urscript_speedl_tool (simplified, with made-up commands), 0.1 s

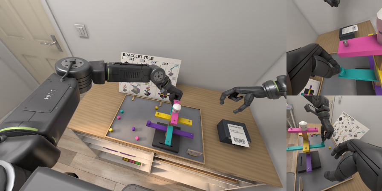R 343 376 284, -41 87 -28, -57 0 82, 41, tips 12 12 104, 20 66 105, 6 66 105, -8 34 55, -18 33 50. L 159 468 366, 7 96 -26, -97 0 -25, 0, tips 13 -34 104, 16 -41 105, 6 -37 56, -9 -35 50, -18 -34 45. Base. Camera 674, 0 74 67, 100 0 0

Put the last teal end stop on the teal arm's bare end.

right: speedl(in_tool([0.000, 0.000, 0.000, 0.00, 0.00, 0.00]), a=5)
right: rq_move(125)
right: set_thumb([0.000, 0.000, 0.000])
right: set_index([0.000, 0.000, 0.000])
right: set_middle([0.000, 0.000, 0.000])
right: set_ring([0.000, 0.000, 0.000])
right: set_little([0.000, 0.000, 0.000])
left: speedl(in_tool([-0.099, 0.146, -0.005, 0.36, 0.13, -0.69]), a=5)
left: rq_move(255)
left: set_thumb([0.000, 0.022, 0.007])
left: set_index([-0.005, -0.036, 0.016])
left: set_middle([-0.010, 0.000, 0.010])
left: set_ring([0.000, 0.000, 0.000])
left: set_little([0.000, 0.000, 0.000])
set_base([0.000, 0.000, 0.00])
